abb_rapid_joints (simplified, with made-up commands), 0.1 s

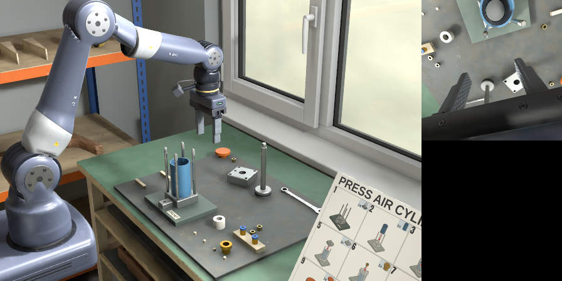R joints 1 34 74 0 72 -1, 549 -5 230, 0 1 -100, 0 100 1, 68. Torso joints 471. Base. Camera -233 -1166 826, 52 76 -40, 82 -57 -2
MoveAbsJ [0.8,33.8,74.0,0.3,72.2,-1.1], v10, fine, tool0;
g_MoveTo 67.8;
Set_torso [470.6];
Set_base [0.0,0.0,0.0];

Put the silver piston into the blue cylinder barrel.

MoveAbsJ [2.9,41.0,62.8,0.3,76.3,-3.7], v500, fine, tool0;
Set_base [0.0,0.1,0.0];
